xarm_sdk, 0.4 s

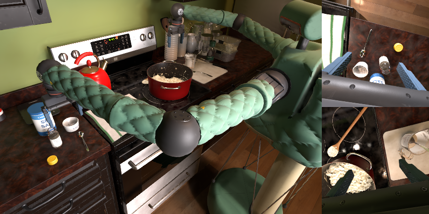R 779 54 1155, 0 0 -100, 0 -100 0, 110. L 561 913 1090, 0 -1 -100, 0 100 -1, 110. Camera -168 1075 1628, 59 -56 -59, -68 -74 2
right.set_servo_cartesian([779.2, 54.1, 1154.7, 179.9, 0.1, 0.0])
right.set_gripper_position(850)
left.set_servo_cartesian([561.1, 913.1, 1090.5, -179.7, 0.0, 180.0])
left.set_gripper_position(850)

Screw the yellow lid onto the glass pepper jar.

right.set_servo_cartesian([779.3, 54.7, 1154.6, 179.9, 0.0, 0.0])
left.set_servo_cartesian([552.6, 994.2, 1033.0, -180.0, -0.1, 179.9])
